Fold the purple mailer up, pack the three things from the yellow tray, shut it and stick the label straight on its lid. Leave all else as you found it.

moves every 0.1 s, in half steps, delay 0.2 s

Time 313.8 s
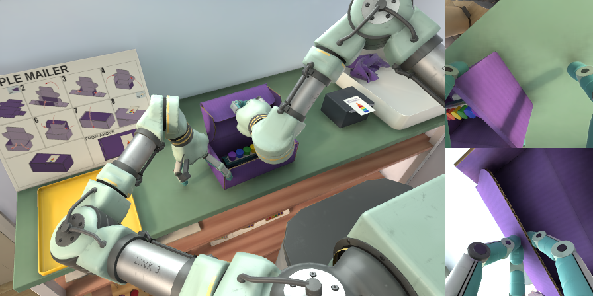C546 R517622406481535592424554464002t500494647i512507649m493500645e570549375 L492652377534593516416538460133t500574647i565462646m436463646e449611303

R518478479474488494500
R524460469464482493500
R528456459460478495500i476485482 Li474505504
R530458456458476498500
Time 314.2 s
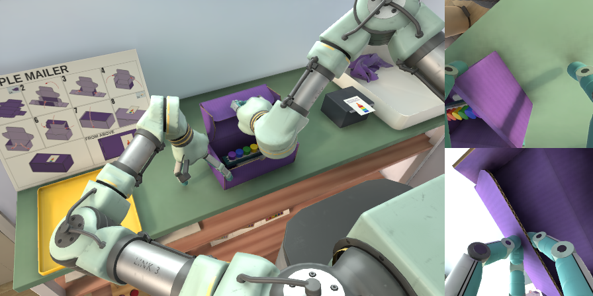C546 R518621406478542588426552457002t500494646i512508649m493501645e572548377 L492652377534593516416538460133t500574647i566462646m436463647e449612303

R530468451459474500500 Li473506504
R529474450460476502500
R532486446466480501500 Li472505504
R532498441473484501500e552504524
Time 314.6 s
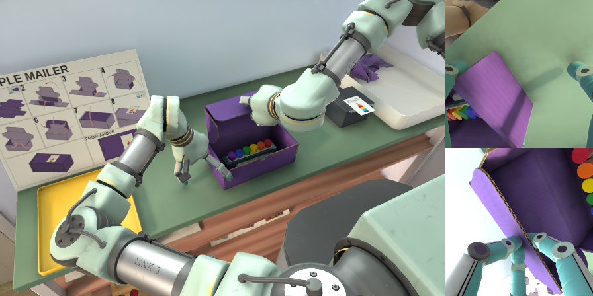C546 R522615398468559574434542438002t500495646i511510649m494502645e589541384 L492652377534593516416537460132t500574647i566463646m436463647e449612303

R527504450478490498500 Li471504503
R518500467480492497500
R507492492482496496500 Li471504503
R497486511484498495500 Li470504503
